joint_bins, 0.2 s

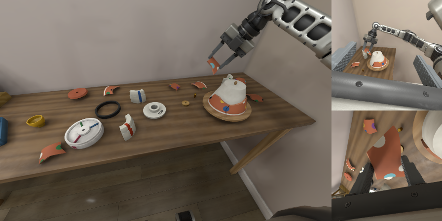R joints 94 54 -73 71 -79 82 59, 580 -319 244, 35 37 -86, -56 -65 -51, 53. L joints 71 39 0 117 -65 78 -9, 320 133 518, 18 -98 -7, -96 -16 -23, 110. Torso joints 417. Base. Head -10 44. Camera 121 -15 434, 71 -12 -70, -17 -98 0

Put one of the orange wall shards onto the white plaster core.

128 127 128 127 128 128 128 115 128 128 128 128 128 128 128 255 128 123 128 108 128 128
